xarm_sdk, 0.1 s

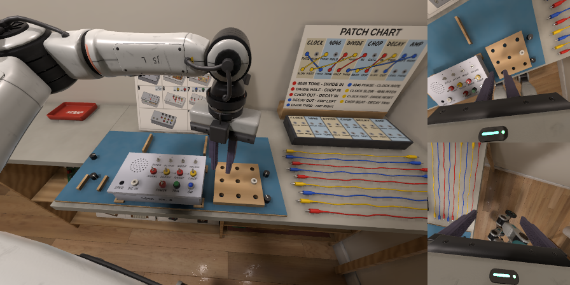R 300 -386 254, 0 0 -100, -94 -33 0, 128. L 399 82 122, -1 1 -100, -2 -100 -1, 26. Base. Camera 148 24 457, 68 21 -70, 30 -95 0
right.set_servo_cartesian([300.3, -386.0, 254.1, 180.0, 0.0, -70.9])
right.set_gripper_position(850)
left.set_servo_cartesian([399.4, 82.3, 121.6, -179.6, 0.4, -1.3])
left.set_gripper_position(175)
base.move(0.0, 0.0, 0.0)

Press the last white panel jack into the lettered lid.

right.set_servo_cartesian([300.3, -386.0, 254.1, 180.0, 0.1, -70.9])
left.set_servo_cartesian([419.6, 34.6, 119.7, -180.0, -0.1, -1.3])
base.move(-0.1, 0.0, 0.0)
